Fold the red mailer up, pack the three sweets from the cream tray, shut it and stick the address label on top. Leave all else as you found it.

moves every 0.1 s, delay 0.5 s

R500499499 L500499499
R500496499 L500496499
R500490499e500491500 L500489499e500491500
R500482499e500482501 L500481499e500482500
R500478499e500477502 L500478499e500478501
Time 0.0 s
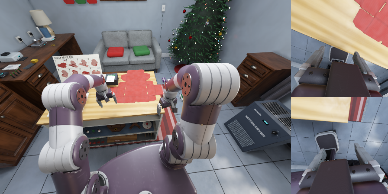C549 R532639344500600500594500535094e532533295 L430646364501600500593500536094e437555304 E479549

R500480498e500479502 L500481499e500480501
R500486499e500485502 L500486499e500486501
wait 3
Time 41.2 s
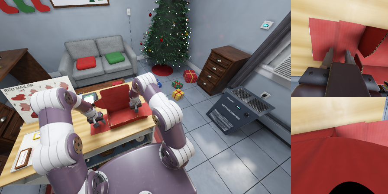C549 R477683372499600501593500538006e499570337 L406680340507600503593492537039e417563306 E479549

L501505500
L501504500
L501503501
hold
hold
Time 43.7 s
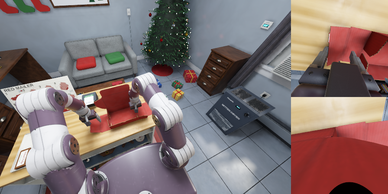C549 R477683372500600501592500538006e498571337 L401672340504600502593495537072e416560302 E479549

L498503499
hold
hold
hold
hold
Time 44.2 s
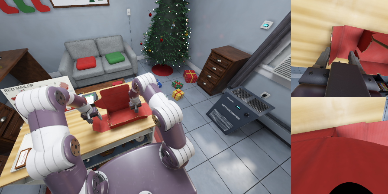C549 R477683372500600501592500538006e498571337 L405667342505600502593495537047e419557301 E479549

hold
R501512497 L491509497
R502512498 L480513492500500499514
L479519491
L484522494500500499520
L492518498
L500513500
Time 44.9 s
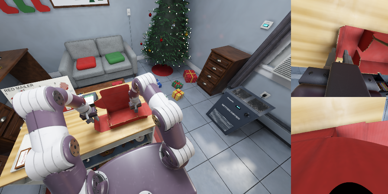C549 R477683373500600501592500538006e498571337 L404667342505600502593494537026e419556301 E479549

L508498504
L514484506500500500481
L519478508
L522480509500500500469
L527488512
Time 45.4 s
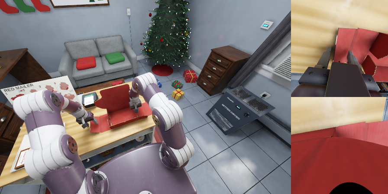C549 R477683372499600501592500538006e499570337 L396676338507600502593493537055e412562302 E479549

L527492512500500500497
L509488504
L486484495500500499500
L466489487501500497500
L456498483501500496492
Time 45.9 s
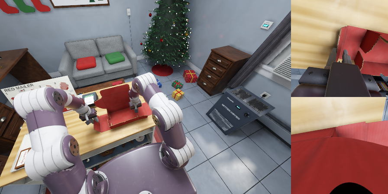C549 R477683373499600501593500538006e499571337 L404669342506600502593494537023e418558301 E479549

L456515483502500495500
L462530485502500494495
L480540492502500494500
L499540500502500494495
L519527507502500495500
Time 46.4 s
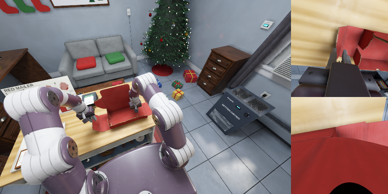C549 R477683372499600500593501538006e498571337 L400663340508600503593491537012e418554298 E479549

L531511512502500496500
L534502514
L534502512501500499500
L529501510504499500500
L517490508508498501500
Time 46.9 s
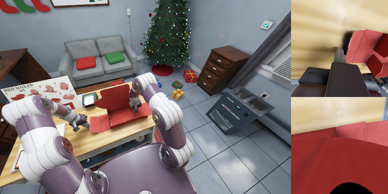C549 R478683372499600501593500538006e499570337 L389679336520598507591479536000e403566299 E479549

L511480504507498498500
L511479504505499495512
L515480506505499493500
L520482508506499492515
L527486511506499491500
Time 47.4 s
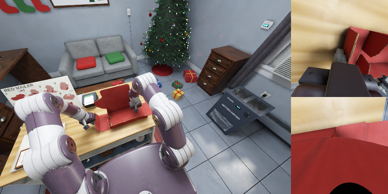C549 R477683372499600500593500538006e499570337 L403677341521597515590475536000e410563301 E479549

L533493513506499490512
L537500515507499489500
L537506515507499488504
L527510510507499487500
L514509505507499485490
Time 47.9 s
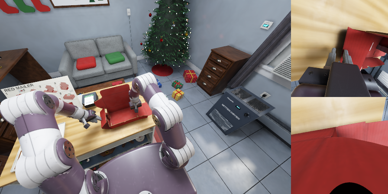C549 R477683373500600501593500538006e499571338 L412667345531592525586461534026e413557297 E479549

L504506503508499484500
L499506503508499485494
L499509503505499491500
L501512503
L502512503500500500500
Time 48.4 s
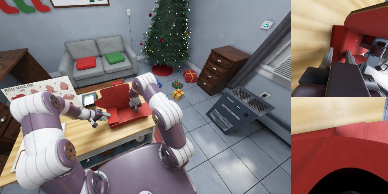C549 R477683373499600501593500538006e498571337 L425667350548580537575441530041e415560299 E479549

L503512503
L503512502
L503513502
L503513502498500501510
L503512502498500501490
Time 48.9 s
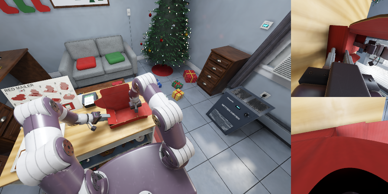C549 R477683373499600501593500538006e498571338 L425670351560566544563426525029e407569300 E479549

L502507503499499501489
L501507503499499502500
hold
hold
L502508503500500500494
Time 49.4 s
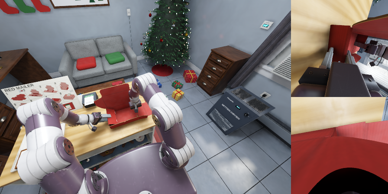C549 R477683373499600501593500538006e498571338 L426672351561566544563426524042e406571301 E479549

Le497501508
Le497501508
hold
Le498502506
hold
L502508503500499499500
L503509503501499496500
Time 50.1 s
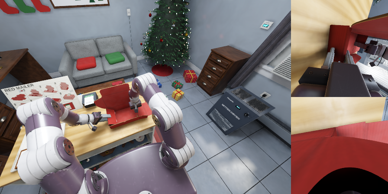C549 R477683373499600501593500538006e498571338 L426671351560567544563427525034e406570302 E479549

L504510504502499494490
L504512504502500493500
L505513504
L505514504501499496500
hold
hold
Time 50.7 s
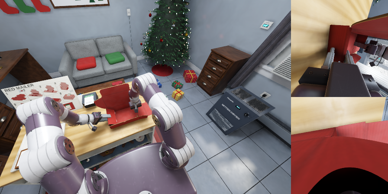C549 R477683373499600501593500538006e498571338 L426671351562565544562425524034e405571302 E479549

hold
hold
R501513499 L503512503498500503500
R501513500 L502509501495501509500
L501507500493501513500
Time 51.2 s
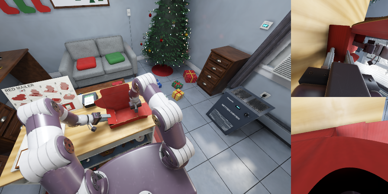C549 R477683374499600501593500538006e498571339 L426671352563563545560423523034e404572303 E479549

L500505499492501513500
L500505499492502512497
L500505499493502510495
L500505500493502509500
L499505500493502510495
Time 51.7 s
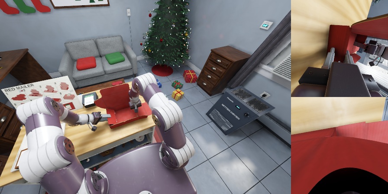C549 R477683373499600501593500538006e498571339 L426671351559568544564428525032e407570302 E479549

L499504499491502513500
L498502499489502515490
L497502499488502517500
L497501500489502517490
L496502500489502517490
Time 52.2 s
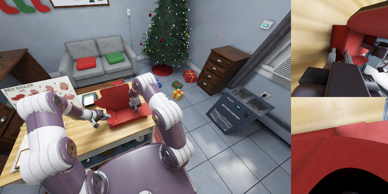C549 R477683373499600501593501538006e498571338 L426670351544584532578446531026e416562302 E479549

L496502501489502516490
L496502501490501515490
L495503501492501513490
L495503501495501509500
hold
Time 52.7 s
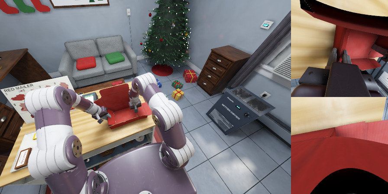C549 R477683373499600500593501537006e498571337 L426670350523596516589472536021e424558304 E479549

L496503501
hold
R503512500499499499490 L496503501499501502510
R502506499 L499502502499501502506
R502499498 L502502503
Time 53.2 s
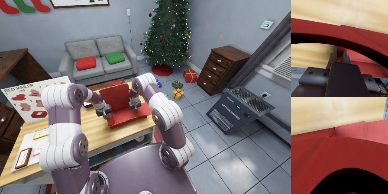C549 R476683373499600500593501537006e498571338 L425670350502600501593497538018e431558307 E479549

R502497498
R501495499 L501501500
R499495499
R498495500 L499501498
L497501497
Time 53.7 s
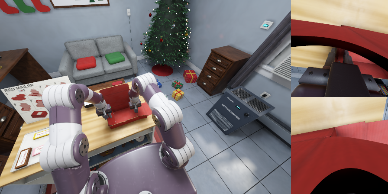C549 R477683372499600500593500538006e499570337 L426670350501600500593499537024e433558307 E479549

R499498500501500502500 L496502497500500500490
L496502497500500500490
L497502498499500500490
L498503498499500501490
L499502498499499501490
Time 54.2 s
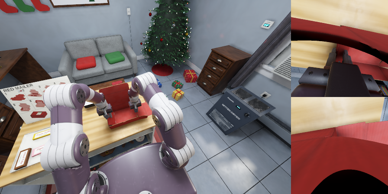C549 R477681371501600499593499538006e498569336 L426670350500600500593500537025e433558306 E479549

L499502498500499501490
L499502499500500501491
L499502499499500501491
hold
hold
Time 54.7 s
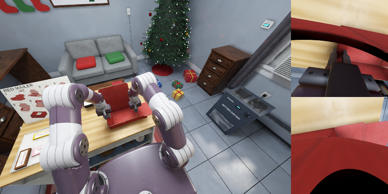C549 R477681371501600499593499538006e498569335 L425670349501600500593500536020e432558306 E479549

hold
hold
L500502499
hold
hold
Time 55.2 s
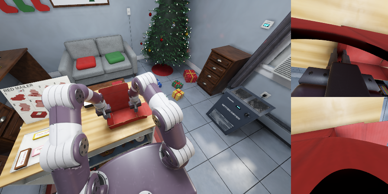C549 R477681371501600499593499538006e498569336 L425670349501600500593500536017e432558306 E479549

hold
R500498500
hold
L500502499500499501506
L500505499499499503500
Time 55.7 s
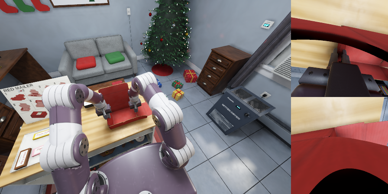C549 R477681372501600499593499538006e499569336 L425670349500600500593500536016e432558306 E479549

L501508499498500505500
L501511499497500507500
L501513498497499507500
L501513498498499505500
hold
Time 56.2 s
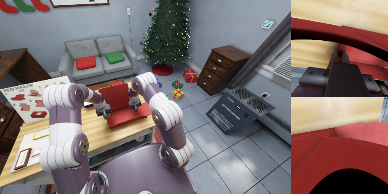C549 R477681372501600499593499538006e499569336 L425670349500600500593500537015e432558306 E479549

hold
hold
hold
hold
hold
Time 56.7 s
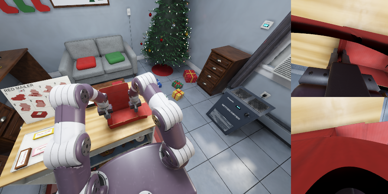C549 R477682372501600498593499538006e498570337 L424671350491600497593510536016e435560309 E479549

hold
hold
hold
hold
hold
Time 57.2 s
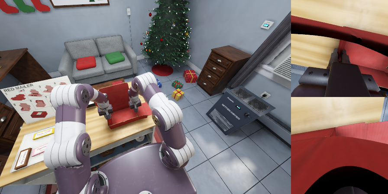C549 R477682372501600498593499538006e498570336 L425672350491599496593510536015e436560309 E479549

hold
hold
L502508498499500500506
L502508498499500500505
L501509498498500503500
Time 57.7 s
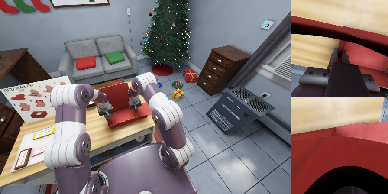C549 R477681372501600499593499538006e498570336 L425672350490599496593510536015e436560309 E479549

L500510498497499507505
L500511498496499508500
L500512498497500507500
L500512498498500505500
hold
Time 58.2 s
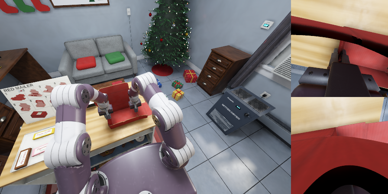C549 R477681372501600499593499538006e498570336 L425672350490599496593510536014e436561309 E479549

hold
hold
hold
L502508498502499494490
L502503498504499488500
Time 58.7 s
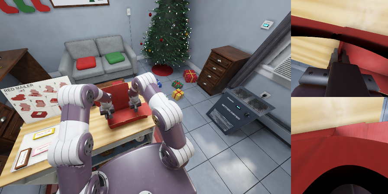C549 R477682372501600499593499538006e498570337 L424672350480598492591521536014e439562311 E479549

L501500497505499486493
L499498497505500488494
L499498498503500493495
L499499498501500498495
L500499499499500500495
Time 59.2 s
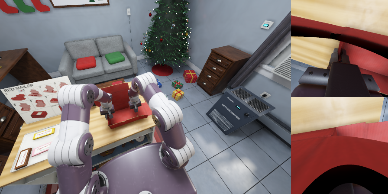C549 R477682372501600499593499538006e498570336 L424672350486599494592515536012e436561309 E479549

hold
hold
L500500499500500500500
hold
hold
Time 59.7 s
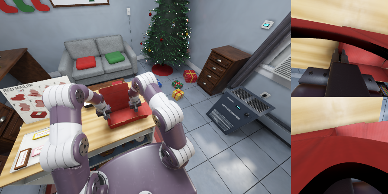C549 R477681372501600500593499538006e499569335 L425671349500600500593500537009e432559306 E479549

hold
L501500499
L501500498
L502500497
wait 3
L501503499500501500507
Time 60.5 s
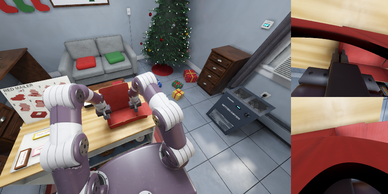C549 R477681372501600500593499538006e499569335 L425671349500600500593500537009e432559306 E479549

L501506499
L501509499499500502500
L501512499499500504500
L501513499
L501513499499500501505
hold
